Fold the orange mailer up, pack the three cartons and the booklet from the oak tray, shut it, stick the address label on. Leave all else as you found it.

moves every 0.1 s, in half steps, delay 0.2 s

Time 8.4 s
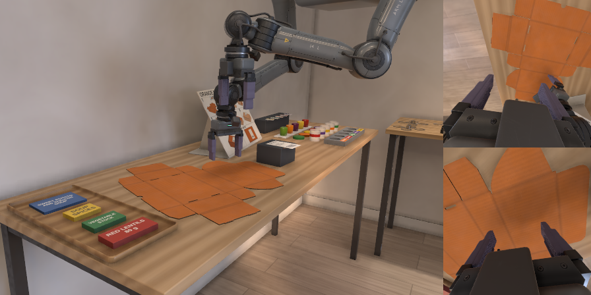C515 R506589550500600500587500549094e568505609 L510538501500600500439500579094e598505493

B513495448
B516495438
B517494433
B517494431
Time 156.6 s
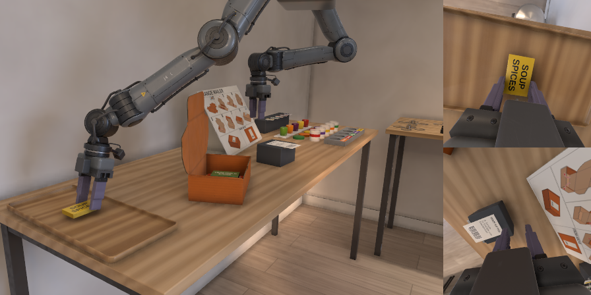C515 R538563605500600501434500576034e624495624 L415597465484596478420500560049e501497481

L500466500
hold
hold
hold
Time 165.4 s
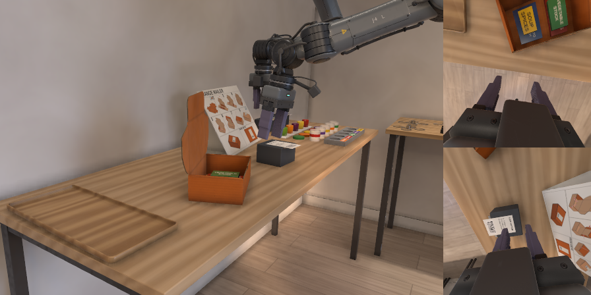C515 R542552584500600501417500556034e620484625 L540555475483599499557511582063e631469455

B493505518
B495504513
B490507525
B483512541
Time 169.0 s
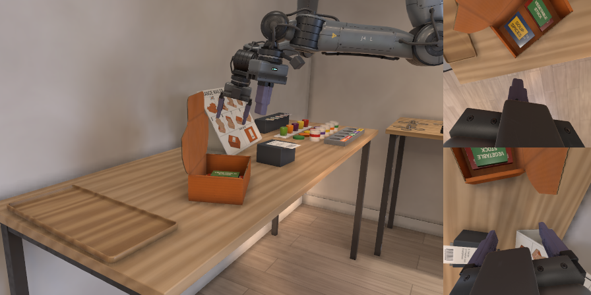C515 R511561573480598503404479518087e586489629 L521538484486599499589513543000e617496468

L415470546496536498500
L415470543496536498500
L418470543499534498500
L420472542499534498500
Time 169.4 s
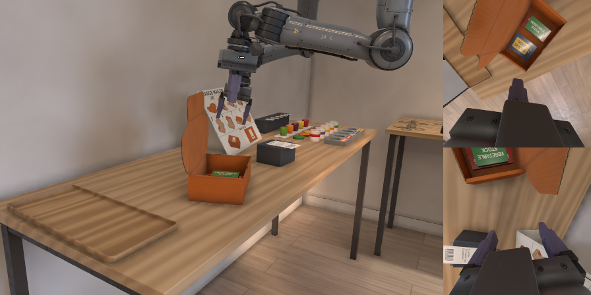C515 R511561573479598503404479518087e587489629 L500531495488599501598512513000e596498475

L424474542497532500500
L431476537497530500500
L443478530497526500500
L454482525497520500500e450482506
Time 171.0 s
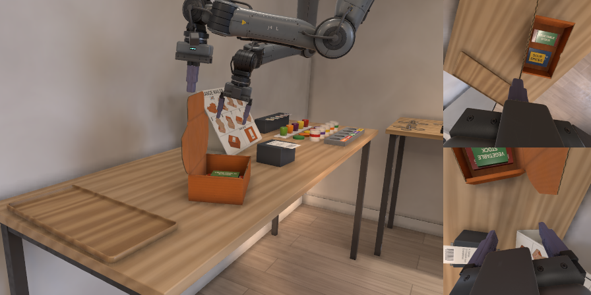C515 R511561573480598503404479518087e587489629 L479530505490599501598510483000e570491481

L503510500
L510510497
L521512495
L528514495
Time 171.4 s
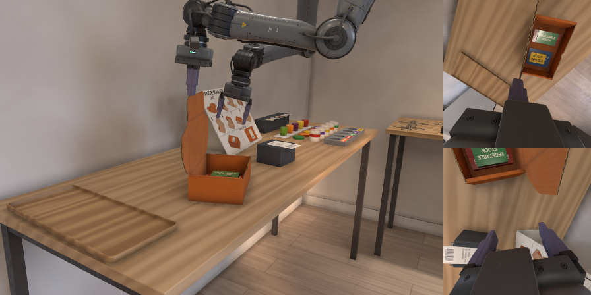C515 R511560573479598503404479518087e587489629 L480531505489599502598511483000e571492481

L531518495
L534524493
L540532494
L552550490
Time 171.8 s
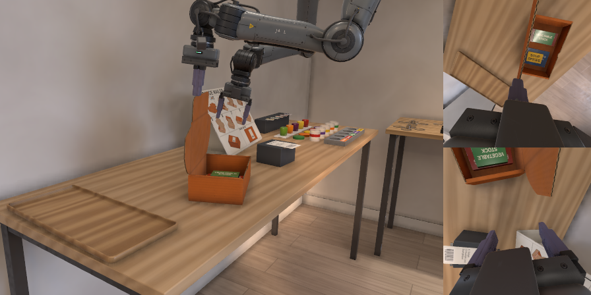C515 R510560573479598503404479518087e587489629 L485531505488599502598512483000e576494480

L561570489
L552582490
L527572496
L506568498
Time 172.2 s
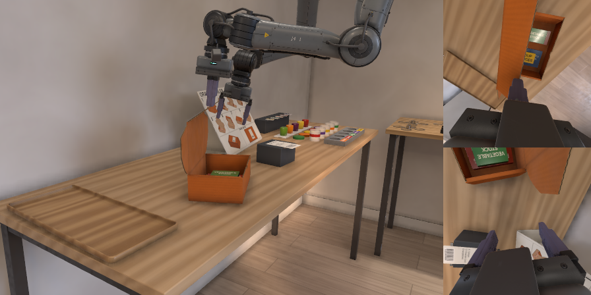C515 R511561573480598503404479518087e587489629 L496543503490599502598510483000e587497477

L496566501
L484556502
L478546503
L482528503
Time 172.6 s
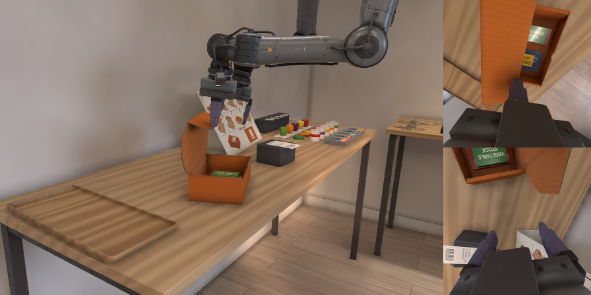C515 R511561573480598503404479518087e587489629 L494556503490599502598510483000e586497473

L493512500
hold
hold
L519484496
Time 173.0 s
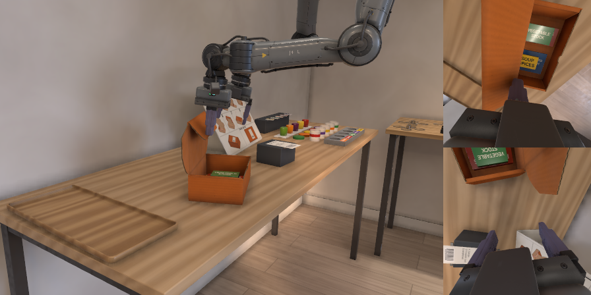C515 R511561573480598503404479518087e587489629 L492559503490599502598510483000e583496473

L537464493
L541450493
L534444489
L516466464501500504500
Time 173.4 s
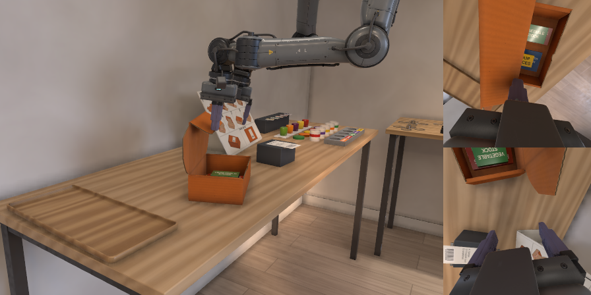C515 R511561573480598503404479518087e587489629 L498552502490599501598511483000e590497473

L499494437502500506500
L490508414501500509500
L486512407501500512540
L481516403501500512540
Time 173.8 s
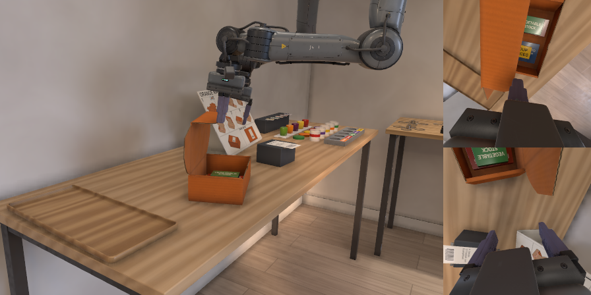C515 R511561573480598503404479518087e587489629 L499548490485599503597515483000e596498472

R497500500 L470516409502500513540
R482498498501500502500 L450520423502500513540
R464498498502500506500 L434524434501500512540e456496487
R442496497501500509500 L420522453501500512540e441492483
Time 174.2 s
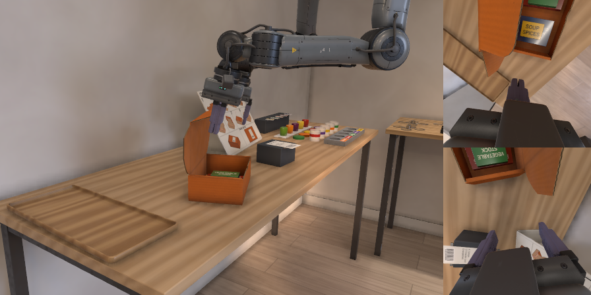C515 R510561573479598504404479518087e586490628 L493553471476597504595524483016e595498470

R428494499503498510500 L418520477501500509540
R419494493503498510500 L421512499501500504540
R419492493501500509500 L429504518500500503527
R431490490 L442500526
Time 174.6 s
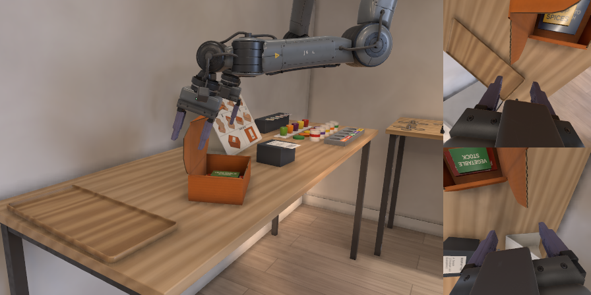C515 R495559572472596505406471516087e574490628 L475557465470595505594530483073e580495466

R446490489500500503500 L455500522
R459492490 L464500518
R468494493 L473500517
R482496496 L487500509
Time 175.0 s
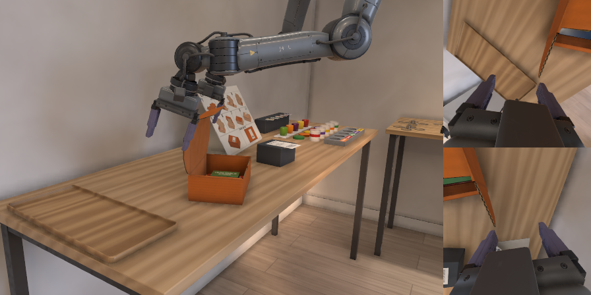C515 R482557570469595505406469517087e567492622 L464557469470595505594531483086e570492466

L497500502
hold
hold
R501500492 L501500509
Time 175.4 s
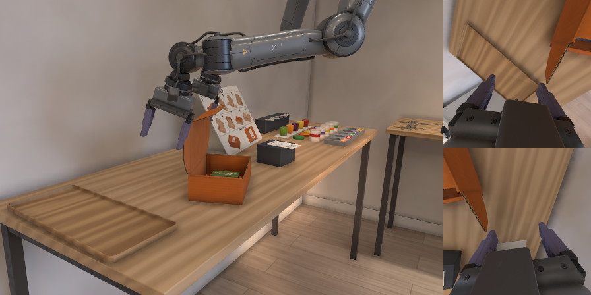C515 R480557569469595505406469517087e565492621 L463557471470595505594531483086e568491466

R502502486 L504502517
R502502486 L507502517
R506502488 L509502513
R515502487502498499500 L517502507500502500500
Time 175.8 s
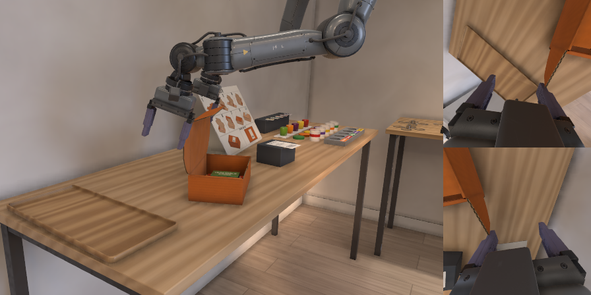C515 R480557567469595505406469517087e564492620 L463557473470595505594531483086e569491467

R523504484502496499500 L527504508499504498500
R527504476501488494500 L534506513497512495500
R528508468501482487500 L535508522495518489500
R526508457501476484500 L539508531492524486500
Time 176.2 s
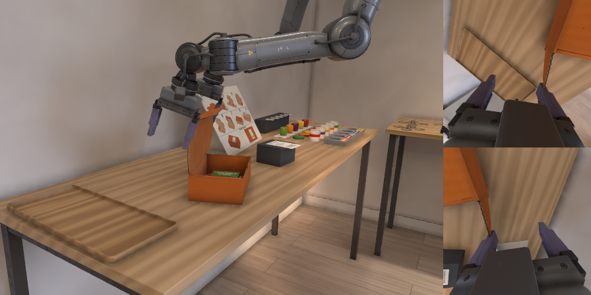C515 R484558565472596506405471511087e565492620 L468557474471596504593529478086e573493466

R523508449503472483500 L539510538491528484500
R521508446502472482500 L538512544492530481500
R515506448500474483488 L533508543493528483488
R512506455497482482500 L528506539496518483500
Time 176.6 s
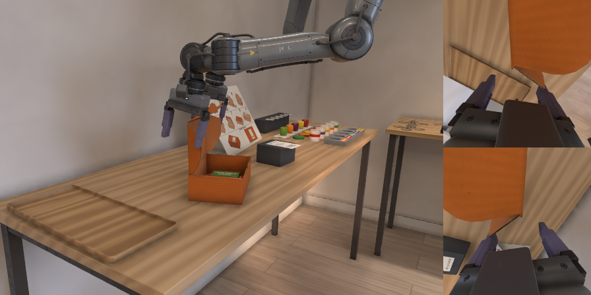C515 R490559555484599503402484490087e566496606 L476559481484599502589516457086e573493467

R509508461497494482468 L523508533497506482468
R507506468498500484500 L517506527497500482500
R507504475498500487500 L514504520497498485500
R507502485497500492500 L514504512499500491500
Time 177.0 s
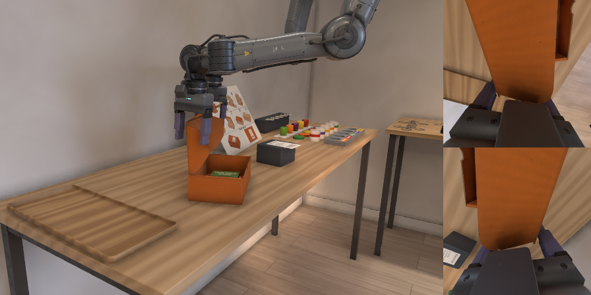C515 R492561547497600501402497483062e565497592 L481560488496600500586503450057e570492471

R509500491 L510502503500500497500
R508500497 L506500498
R504498499 L503500498
hold
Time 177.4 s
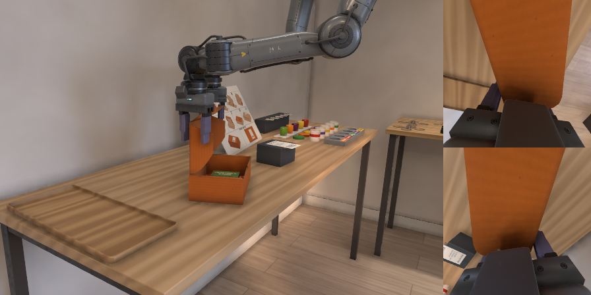C515 R493561545500600500402500482055e566497589 L483561489500600500586500450054e569492472

R500500500 L502500499
hold
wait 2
R514500495500502500497 L513500501500500500497
R529502492 L527502500
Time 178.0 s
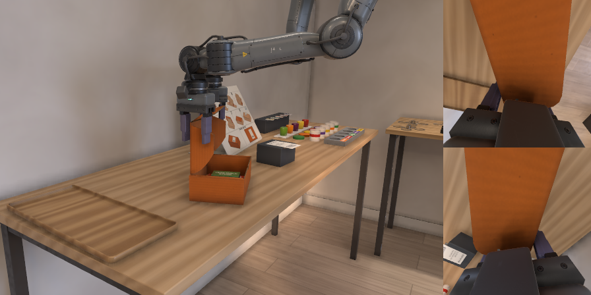C515 R494561545500600500402500482055e566497589 L483561489500600500586500450054e570492472

R540508491 L539508497
R541514493 L543514494
R539522492 L540522494
R537530493 L537530496
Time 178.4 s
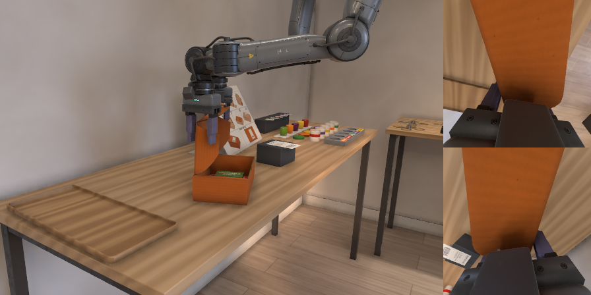C515 R500562544500600500401500483054e571498592 L489562488500600500586500450052e577494471

R533536494 L530536494
R528540498 L527540493
R522540499 L521538495
R516536501 L517536496e507502495
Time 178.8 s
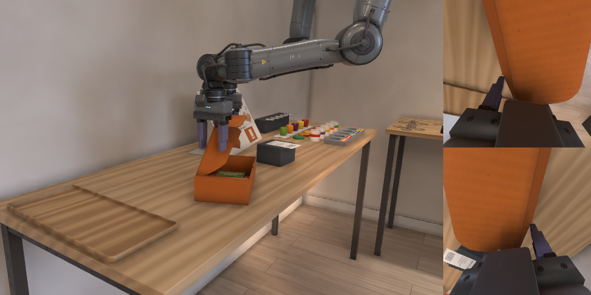C515 R507569542499600500401499483054e572497598 L497569487499600500586501450052e582496469

R513534501 L513534498
R507528500 L510526497
R504516499 L504516499
hold
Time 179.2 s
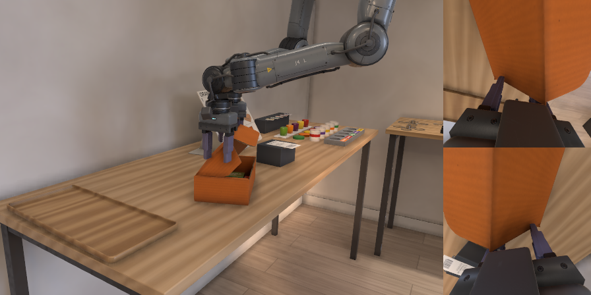C515 R509574543499600500401499483052e570497602 L499574486499600500586501450052e584496467

hold
hold
R507500500501502502540
R516500498501504504500
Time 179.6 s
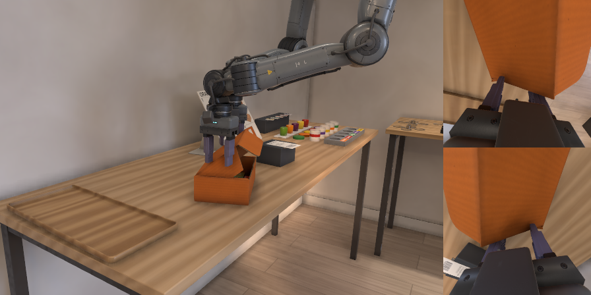C515 R510575542500600500401500483052e570497602 L499576486500600500586500450052e583496467

R522498497502506506500
R521498495501506509500
R513500494502504516500
R504506495504504527500 L500500497
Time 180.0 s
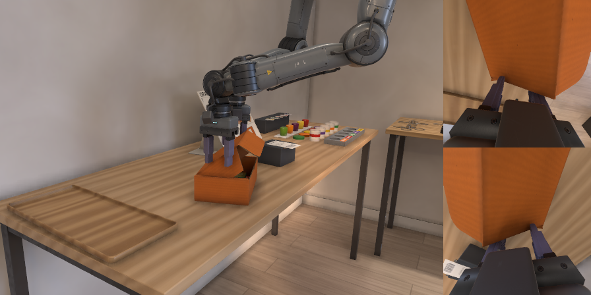C515 R513575542496600501401496486059e570496607 L499576486500600500586500450051e583496467

R504512495505506531500 L498496480501496502500
R504520499505504531500 L499490457501490502460
R506524501502502520500 L518488443504484502460
R502524503 L543488443505480504460
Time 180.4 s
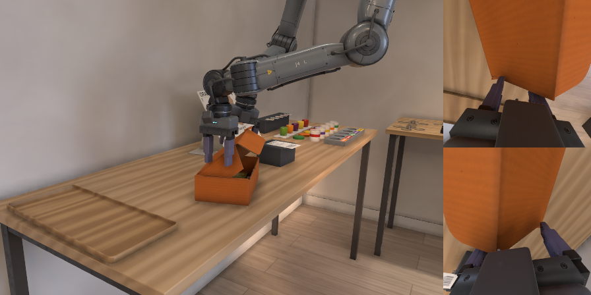C515 R514577541476597505403477490092e556491618 L499575483499600501587501451051e585496467

R507526503 L575494461506478505500
R506526501 L594498477505480507500
R507518500 L605498489503480505500
L603498493505480504500
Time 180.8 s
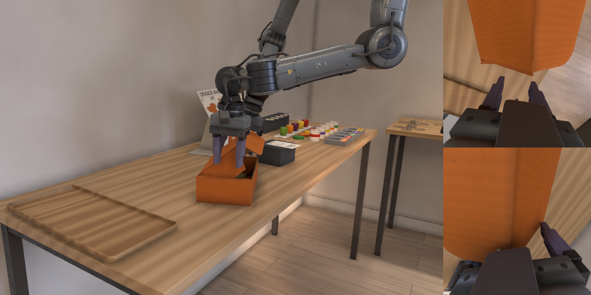C515 R514581541469595505405469491093e552490618 L514573473495600505594507467051e603498468

L596498518505480504500e603482518
L584496546504484502463e591478504
L559494573501492502500e558482481
L537494587
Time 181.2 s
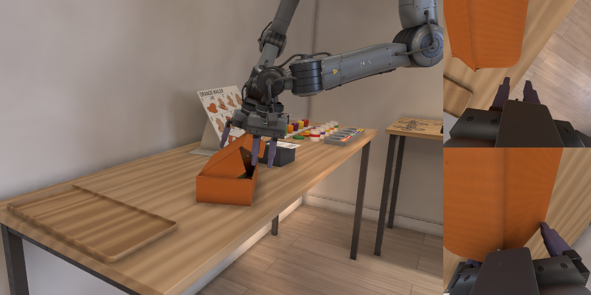C515 R514581541469595505405470491092e553490617 L532572475491599507597510480016e626494470

L525496590
L519496582
L509496572
L500498559
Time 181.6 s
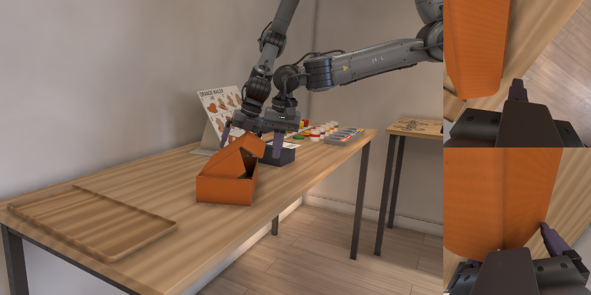C515 R514581541469595505405470490092e553490617 L540571494490599506598511482000e628493462

L492500545
L490500531
L493498517
hold
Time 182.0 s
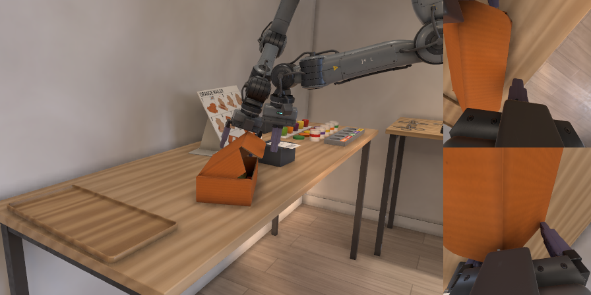C515 R514581541470595505405470490092e553490617 L539571505490599506598511482000e622494461

hold
hold
hold
hold
L503500498
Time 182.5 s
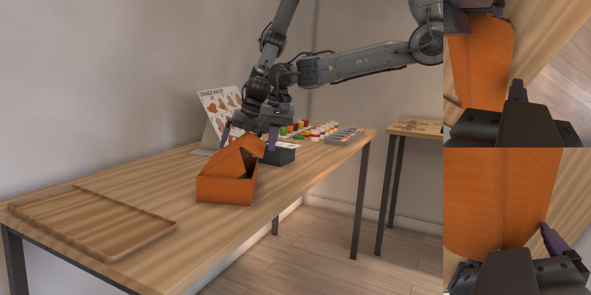C515 R514581541470595505405470490092e553490617 L539570507491599507598510482000e621495461

hold
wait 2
L495502496
L488504494
L480508497
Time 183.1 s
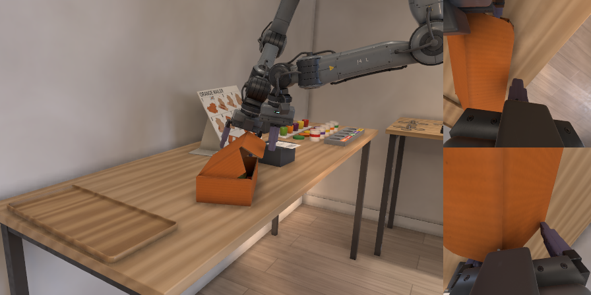C515 R514581541470595505405470490092e553490617 L538571506491599507598510482000e621495461

R507516503502498496500 L477514502
R507516503501498494500 L473518504
R507518503500500493500 L472520505
R507518503501500492500 L470518506
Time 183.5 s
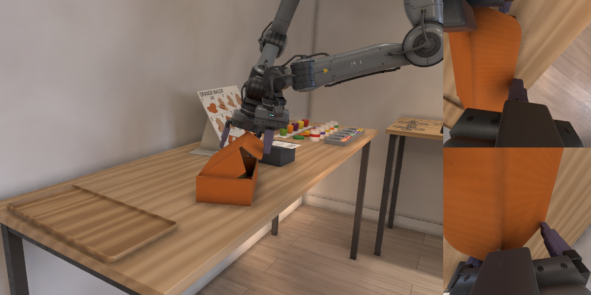C515 R514581541471596504405471490093e553490617 L533574507491599507598510482000e617496464

L476516505
R508516501503498493500 L475510503
L478508503
R508516501 L485504503
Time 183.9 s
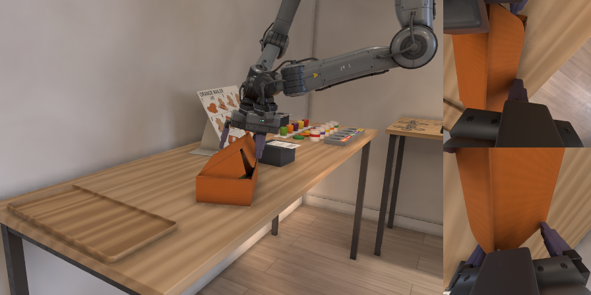C515 R514581541474596504404474490093e555491617 L527577508491599507598510482000e611497467

L496500501
hold
hold
R506518501500500490500 L500502500
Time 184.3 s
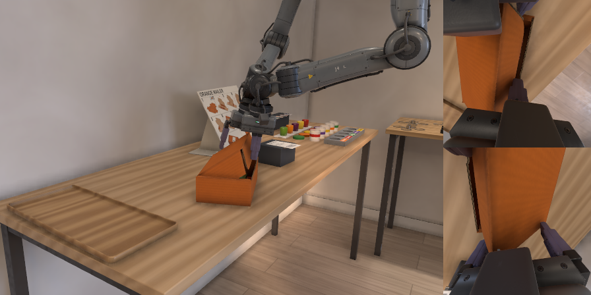C515 R514581541474596504404474491093e555491617 L526578508491599507598510482000e610497467

R506520501500500486500 L502508499
R507522500500498486500 L503512498
R507522500500498486500 L506512498
R506522501500498483500 L512506496
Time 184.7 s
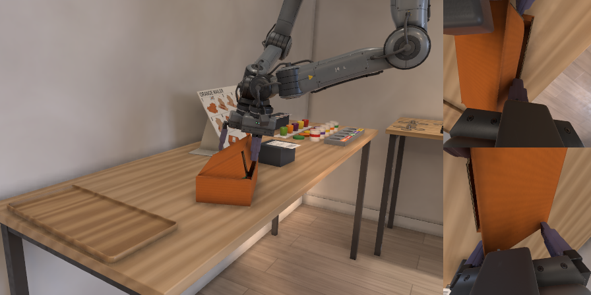C515 R514582541479598503403479491093e558492615 L526579508491599507598510482000e609497467

R507524503500500483500 L519500496
R507524503501500484500 L525492494
R507522503501500487500 L530482494
R507520503499500488500 L519470496
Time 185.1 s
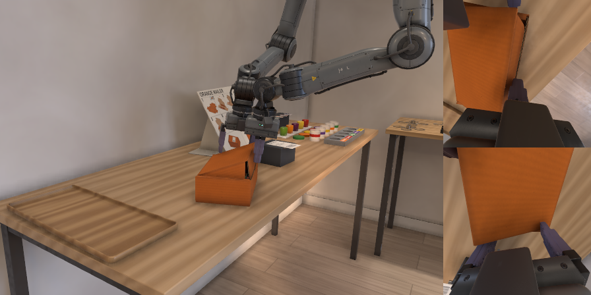C515 R513584541489599501401489490092e562494611 L531579507491599507598511482000e613497466

R508520504500500490500 L506462498
L499474498
hold
hold
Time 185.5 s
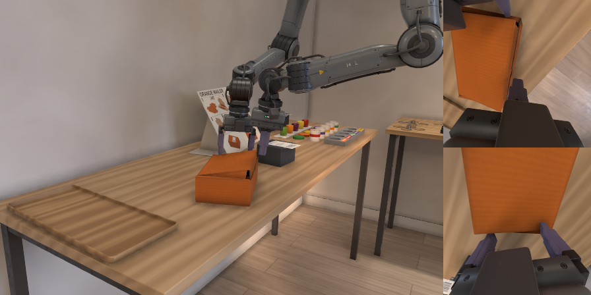C515 R513584541494600500401494490091e563495608 L532573507491599507598511482000e616496464

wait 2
L484498502
L468496503
L460506506500502500500
L464524508
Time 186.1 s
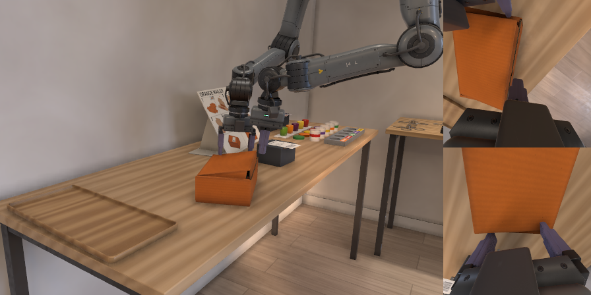C515 R513584541494600500401494490092e563495608 L528572507490599507598511482000e613497466

L475538506e471504521
L487546502e480504517
L498544501e485502506
L499534498
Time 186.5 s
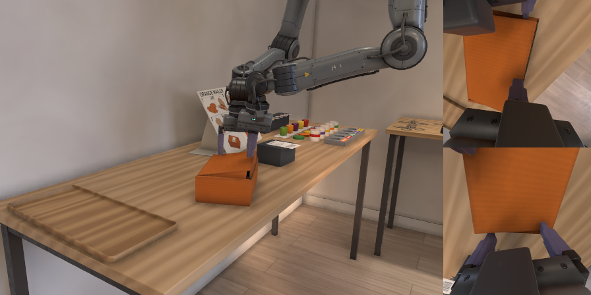C515 R513584541494600500401494490092e563495608 L523580508491599507598510481000e607498470

L500524500
L502516499
L502508499
hold
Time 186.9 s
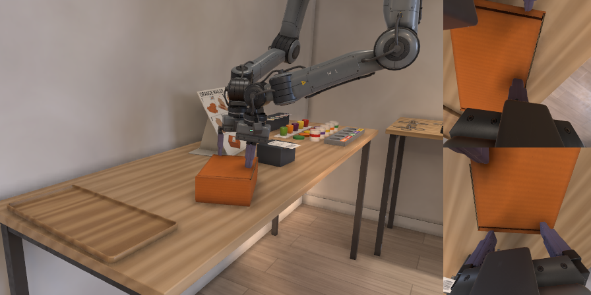C515 R513584541496600500401496491092e564495607 L522585508491599507598510481000e604498470

hold
R507492503 L502498499
R503468508502502503460 L504492499
R482450520501508502460 L512472504
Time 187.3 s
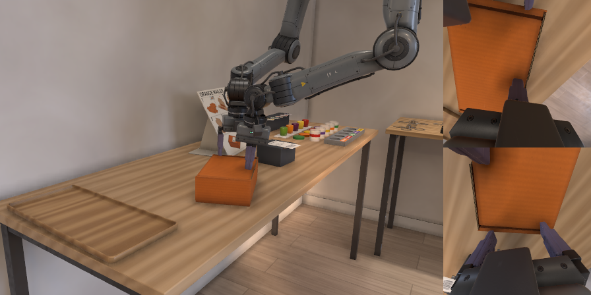C515 R514584541496600500401496491092e564496607 L522585508491599507598510481000e604498470

R465450537499514498460 L523452511501500502536
R451464549498520497460 L540452535504506509500
R449480556499522496460 L553464561508512519500
R451486555499522496460 L560478578510516525500
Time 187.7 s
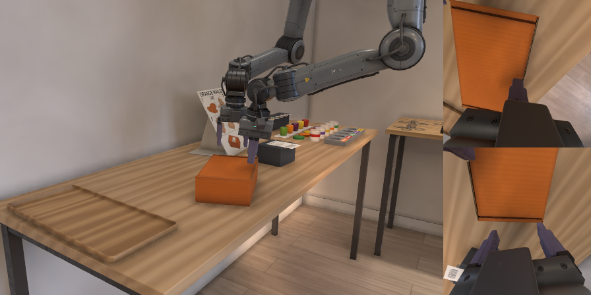C515 R507574548496600500400496501058e570496606 L527577512488599508597514479000e611497467

R456488548499520496460 L562488584511518529500e521490451
R462490539500516497463 L566494583510518527500e516492464
R469490532500514497500 L571496582510516525500
R482494520 L573498578510516525500
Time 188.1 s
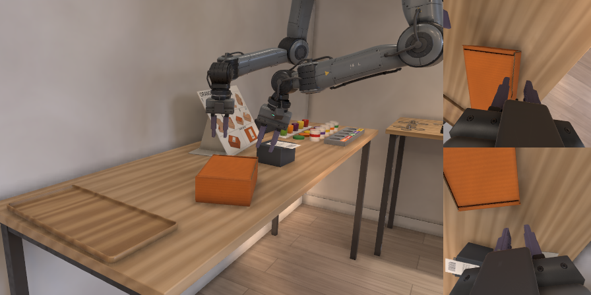C515 R497571559500600500401500516008e569497601 L541573529470594518589534469036e617495457

L574502577509514523500
L576502576509514523500
L575500579510516525500
L576502576510516525500
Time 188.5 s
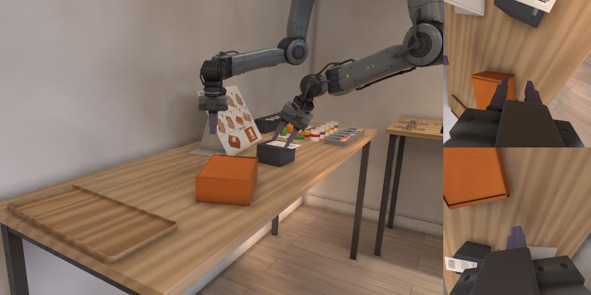C515 R495570561501600500402501519000e569497600 L555573544458587527579550464036e620495458

L572500574509516523500
L566500569508514521500
L558500562508512519500
L550500550507510517500
